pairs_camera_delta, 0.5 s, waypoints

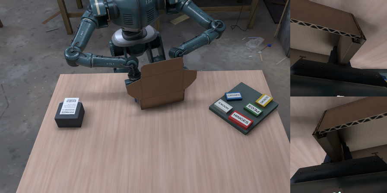R -34 14 1507, 15 87 46, 97 -22 11, 24. L 190 -38 1537, 14 88 45, 97 -22 14, 13. Base. Camera 1896, -6 -69 -72

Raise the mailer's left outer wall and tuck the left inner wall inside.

R: position x=-5 y=+7 z=+10 rotation rx=-0.9 ry=-0.3 rz=-0.3 | L: position x=+0 y=+12 z=+16 rotation rx=-0.8 ry=+0.1 rz=+0.0 grip=+12 | base forward=-1 left=+0 turn_left=+0.0
